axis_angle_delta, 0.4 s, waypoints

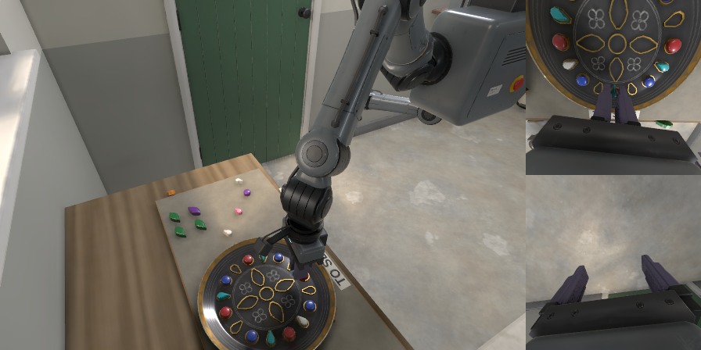R 528 -81 577, 0 0 -100, 0 100 0, 94. L -180 685 846, 0 0 -100, 99 -17 0, 13. Base. Camera -474 922 1410, 68 -36 -64, -47 -88 -1

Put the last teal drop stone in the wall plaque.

right position: 0.0 0.0 0.0
left position: -3.0 -1.1 -1.5; rotation: 0.01 0.03 -1.00 13.1; gripper: 1.1
base: 0.0 0.0 0.0
